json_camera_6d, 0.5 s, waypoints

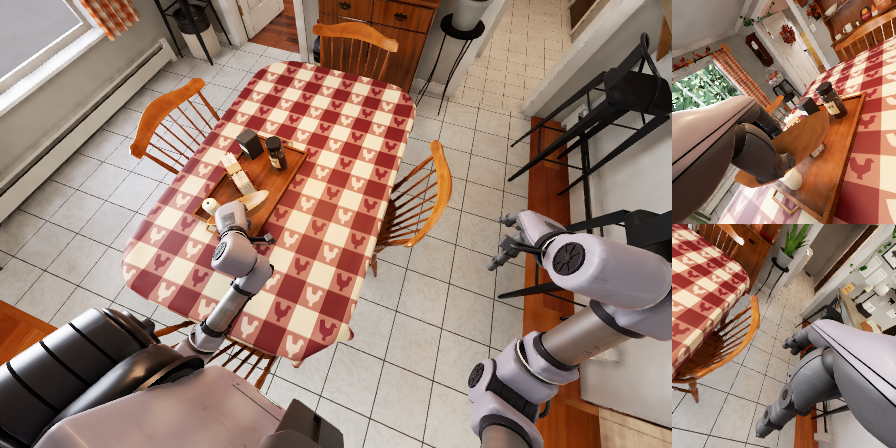R 357 40 488, 0 39 92, 50 -80 34, 96, tips 15 -12 123, 26 105 124, 5 106 125, -16 106 122, -40 102 103. L -278 -23 691, -14 3 99, 35 94 2, 0, tips 15 -35 123, 21 -50 124, 5 -47 123, -11 -45 121, -29 -51 109. Base. Head 30 67. Camera 1632, 0 -39 -92
{"right": {"position": [0.357, 0.040, 0.488], "rotation": [-0.867, -0.459, 0.195, 0.499, -0.798, 0.339], "gripper": 0.096, "thumb": [0.015, -0.012, 0.123], "index": [0.026, 0.105, 0.124], "middle": [0.005, 0.106, 0.125], "ring": [-0.016, 0.106, 0.122], "little": [-0.040, 0.102, 0.103]}, "left": {"position": [-0.278, -0.023, 0.691], "rotation": [0.926, -0.348, 0.144, 0.349, 0.937, 0.021], "gripper": 0.000, "thumb": [0.015, -0.035, 0.123], "index": [0.021, -0.050, 0.124], "middle": [0.005, -0.047, 0.123], "ring": [-0.011, -0.045, 0.121], "little": [-0.029, -0.051, 0.109]}, "base": [0.000, 0.000, 0.000], "head": [0.523, 1.169]}

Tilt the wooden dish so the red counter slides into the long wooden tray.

{"right": {"position": [0.357, 0.040, 0.488], "rotation": [-0.867, -0.459, 0.194, 0.499, -0.798, 0.338], "gripper": 0.096, "thumb": [0.015, -0.012, 0.123], "index": [0.026, 0.105, 0.124], "middle": [0.005, 0.106, 0.125], "ring": [-0.016, 0.106, 0.122], "little": [-0.040, 0.102, 0.103]}, "left": {"position": [-0.285, -0.030, 0.712], "rotation": [0.884, -0.429, 0.186, 0.466, 0.839, -0.281], "gripper": 0.000, "thumb": [0.017, -0.069, 0.106], "index": [0.019, -0.029, 0.112], "middle": [0.005, -0.040, 0.119], "ring": [-0.011, -0.042, 0.119], "little": [-0.029, -0.049, 0.108]}, "base": [0.000, 0.000, 0.000], "head": [0.522, 1.167]}
